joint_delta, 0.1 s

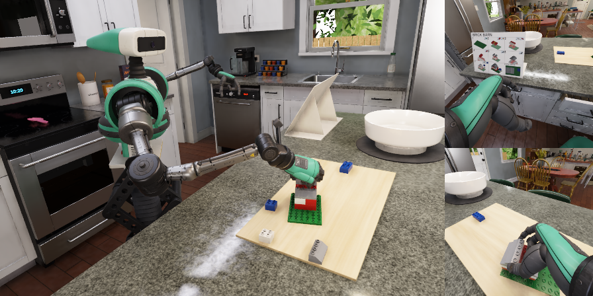R joints 14 61 2 89 76 -56 30, 547 -439 1012, 22 53 -82, 92 -39 0, 38, tips 17 11 124, 16 83 125, 7 45 63, -10 43 56, -22 42 51. L joints -29 82 48 109 112 -65 13, 432 341 1142, -6 -51 -86, -99 16 -2, 51, tips 15 -2 124, 15 -92 125, 6 -43 74, -10 -40 66, -21 -39 60. Torso joints 312. Base. Camera 212 -1261 1468, 9 93 -36, 99 -12 -7

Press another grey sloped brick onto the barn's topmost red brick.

R521488471477492492495485t502543487i504452484m500500500r500499500l501499501 L499509496497503505501499t500500500i500501500m500500499r500499501l500500500 B500500500
